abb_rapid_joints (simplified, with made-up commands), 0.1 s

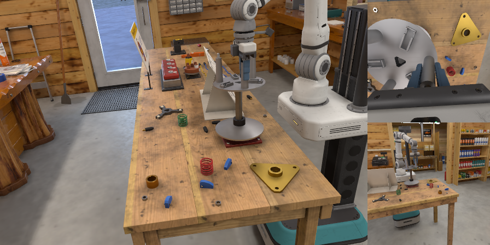R joints -26 0 115 2 64 24, 413 180 296, 0 3 -100, -3 100 3, 26. Torso joints 473. Base. Camera 710 1168 638, -6 -89 -45, -99 11 -9
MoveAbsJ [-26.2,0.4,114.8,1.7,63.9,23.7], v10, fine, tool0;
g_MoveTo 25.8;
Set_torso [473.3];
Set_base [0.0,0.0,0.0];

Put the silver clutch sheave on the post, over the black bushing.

MoveAbsJ [-28.0,1.5,114.0,-1.0,65.3,26.7], v150, fine, tool0;
g_MoveTo 0.5;
Set_base [-0.1,0.0,0.0];
